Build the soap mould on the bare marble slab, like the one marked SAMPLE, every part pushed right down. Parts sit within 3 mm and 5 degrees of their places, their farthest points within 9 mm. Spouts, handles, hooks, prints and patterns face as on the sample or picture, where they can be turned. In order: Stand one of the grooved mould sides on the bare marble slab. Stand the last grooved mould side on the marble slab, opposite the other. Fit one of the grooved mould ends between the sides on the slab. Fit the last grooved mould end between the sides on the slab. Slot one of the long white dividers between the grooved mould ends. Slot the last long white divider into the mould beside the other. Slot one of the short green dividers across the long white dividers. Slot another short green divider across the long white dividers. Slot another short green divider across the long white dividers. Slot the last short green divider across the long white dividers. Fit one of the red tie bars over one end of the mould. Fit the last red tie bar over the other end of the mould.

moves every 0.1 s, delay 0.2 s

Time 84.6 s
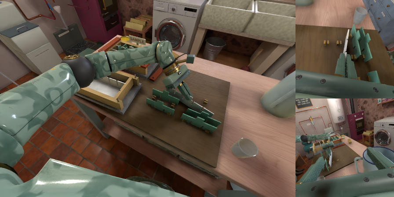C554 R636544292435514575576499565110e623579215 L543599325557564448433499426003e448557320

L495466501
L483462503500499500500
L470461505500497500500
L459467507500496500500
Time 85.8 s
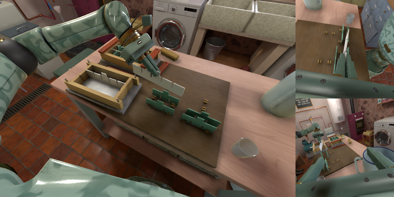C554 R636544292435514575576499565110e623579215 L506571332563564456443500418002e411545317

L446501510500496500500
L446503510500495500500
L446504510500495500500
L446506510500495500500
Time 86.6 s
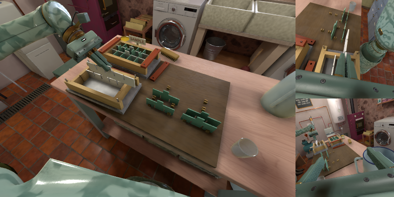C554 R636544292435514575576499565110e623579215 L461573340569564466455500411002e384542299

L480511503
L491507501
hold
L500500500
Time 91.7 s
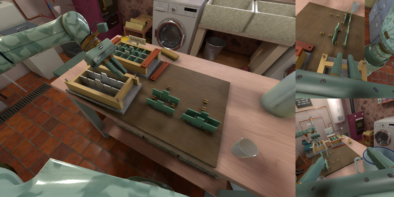C554 R635544292435514575576499565110e623579215 L479578338568564466455500411014e391545305

L554506492
L553509492500501499500
L547515493500501499500
L540519494500501500500
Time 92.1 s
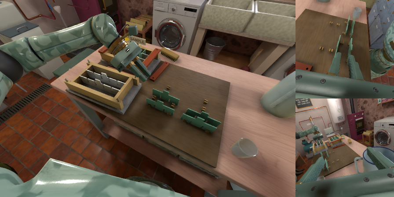C554 R635544292435514575576499565110e623579215 L502580335567565463453499412020e405548314

L527520496
L514518498
L504510499
L500504500
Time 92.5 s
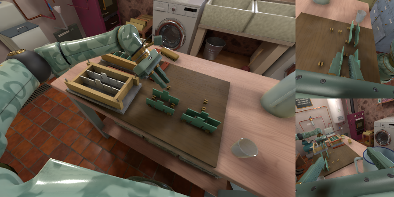C554 R635544292435514575576499565110e623579215 L519587332566564462451499413020e418553318

hold
hold
L499505499
L498511499
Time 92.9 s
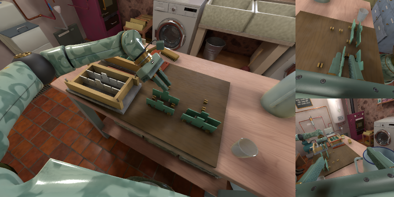C554 R636544292435514575576499565110e623579215 L520589332567564462451499413020e419554318

L499516499
L499518500501500500500
L500515500
L500510500
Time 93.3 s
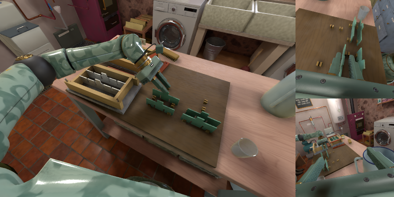C554 R636544292435514575576499565110e623579215 L520593332567564463451500413020e419556318

L500505499
hold
hold
L499499500500500500480
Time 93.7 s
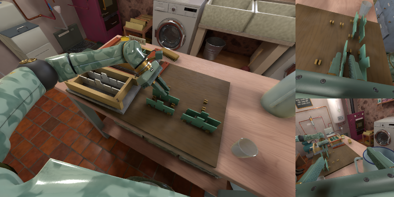C554 R636544292435514575576499565110e623579215 L520598332567565463451500413020e420558317

hold
hold
hold
hold
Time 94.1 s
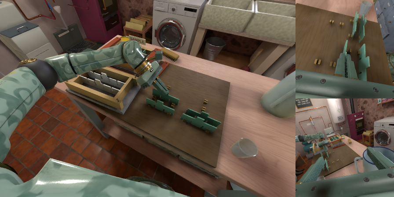C554 R636544292435514575576499565110e623579215 L519598332567565463451500413003e419558317

hold
L500493499
L499485500
L493475502500496500500
L485469504500491499500
L476470506500486499500e466484492
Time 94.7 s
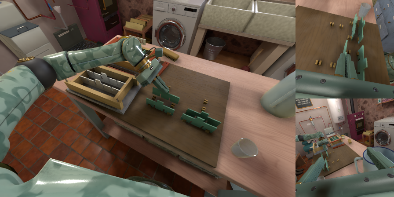C554 R636544292435514575576499565110e623579215 L519594332567565463452500412003e419557317

L470475508499483500500
L467479510499481500500
L466482510500481500500
L466485510500481500500
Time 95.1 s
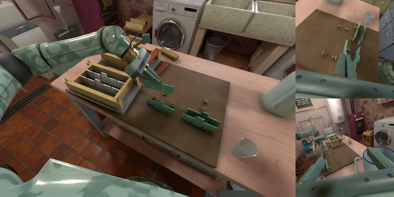C554 R636544291435514575576499565110e623579215 L509583335573565478472500404003e407551314

L466488510500481500500
L466489510500481500500
L465490510500480500500
L465491510500480500500
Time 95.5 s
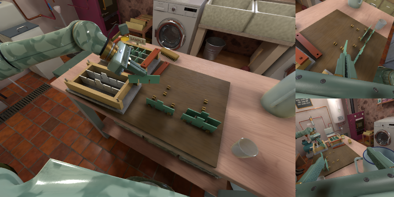C554 R636544291435514575576499565110e623579215 L495577340576564500500500400003e391547305

L465492510500481500500
L465493511500481500500
L464494511500480500500
L464494510500480500500
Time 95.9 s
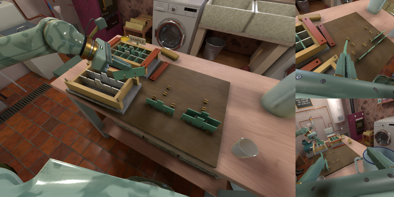C554 R636544291435514575576499565110e623579215 L480573344573564522528500404003e380543294

L464495509500480500500
L464496509500481500500
L463497510500481500500
L463498510500480500500
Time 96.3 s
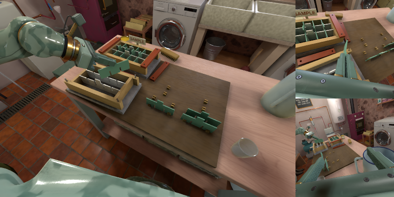C554 R636544291435514575576499565110e623579215 L465571348564564542554500416003e372539283

L463499510500480500500
L462501509500480500500
L462504509500480500500
L464507508500481500500
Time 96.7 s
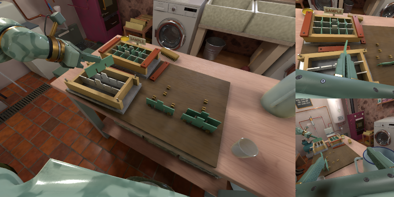C554 R636544291435514575576499565110e623579215 L449571352550564558575500434003e367536274

L468511507499483500500
L477514505500488500500
L486515503500493500500
L494510501
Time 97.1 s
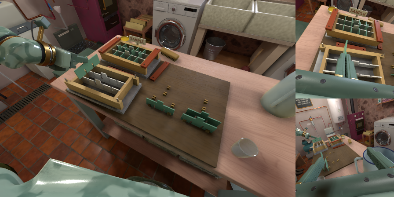C554 R636544291435514575576499565110e623579215 L435574356534564569590500456003e365534267

L498503500
hold
hold
L500503499
L500506499500499501500
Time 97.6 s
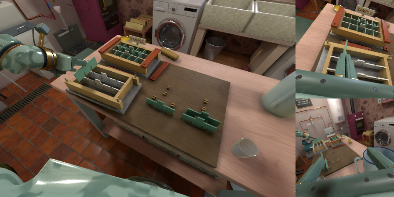C554 R635544291435514575576499565110e623579215 L433578356531564570591500459003e365534266

L500506500
L501505500499500500500
L500506500
L500507499
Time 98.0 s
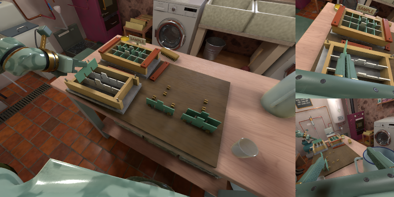C554 R635544291435514575576499565110e623579215 L433579356530564570592501460003e365534267

L500507499
L500506499
hold
hold
